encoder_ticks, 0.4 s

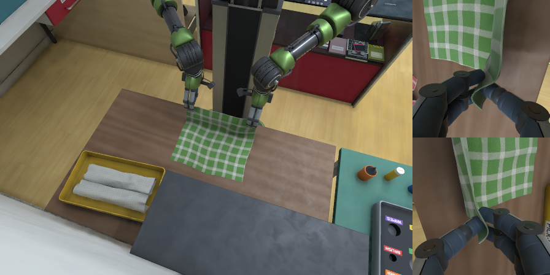R joints -41 -34 111 9 -86 42, 230 -126 98, 47 -2 -88, 88 -4 47, 0, tips 0 -5 146, 12 5 147, -12 3 147. L joints -38 -33 111 7 -87 34, 239 125 99, 46 -3 -89, -88 4 -46, 0, tips 0 6 146, 12 -4 147, -12 -4 147. Torso joints 833. Base. Camera 763 120 902, -45 -16 -88, -29 96 -2
1579,1658,3312,2146,1075,2529,0,0,-5,146,12,5,147,-12,3,147,1613,1668,3308,2131,1054,2440,0,0,6,146,12,-4,147,-12,-4,147,833,0,0,2048

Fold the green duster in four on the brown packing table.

1737,1739,3318,2152,911,2390,0,0,18,133,12,-14,138,-12,-15,138,1731,1758,3307,2133,893,2340,0,0,-17,133,12,16,137,-12,15,137,833,0,0,2048
